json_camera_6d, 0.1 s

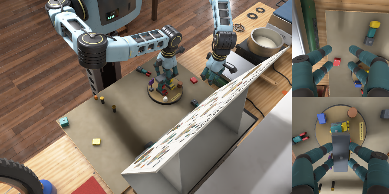R 86 -99 1053, -2 58 81, 59 66 -46, 25, tips 18 -20 130, 19 22 131, -19 21 131, -19 -20 131. L 296 -88 1067, -2 58 81, -72 56 -42, 31, tips 19 24 131, 19 -24 131, -19 -23 131, -19 23 131. Base. Camera 1796, 2 -58 -81
{"right": {"position": [0.086, -0.099, 1.053], "rotation": [0.806, -0.469, 0.362, 0.592, 0.662, -0.459], "gripper": 0.025, "thumb": [0.018, -0.020, 0.130], "index": [0.019, 0.022, 0.131], "middle": [-0.019, 0.021, 0.131], "ring": [-0.019, -0.020, 0.131]}, "left": {"position": [0.296, -0.088, 1.067], "rotation": [0.698, 0.592, -0.403, -0.716, 0.559, -0.418], "gripper": 0.031, "thumb": [0.019, 0.024, 0.131], "index": [0.019, -0.024, 0.131], "middle": [-0.019, -0.023, 0.131], "ring": [-0.019, 0.023, 0.131]}, "base": [0.000, 0.000, 0.000]}

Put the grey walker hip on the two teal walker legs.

{"right": {"position": [0.094, -0.105, 1.065], "rotation": [0.716, -0.560, 0.416, 0.698, 0.588, -0.409], "gripper": 0.010, "thumb": [0.019, 0.006, 0.118], "index": [0.019, -0.018, 0.108], "middle": [-0.019, -0.017, 0.109], "ring": [-0.019, 0.017, 0.109]}, "left": {"position": [0.296, -0.088, 1.067], "rotation": [0.698, 0.592, -0.403, -0.716, 0.560, -0.418], "gripper": 0.031, "thumb": [0.019, 0.024, 0.131], "index": [0.019, -0.023, 0.131], "middle": [-0.019, -0.023, 0.131], "ring": [-0.019, 0.023, 0.131]}, "base": [0.000, 0.000, 0.000]}
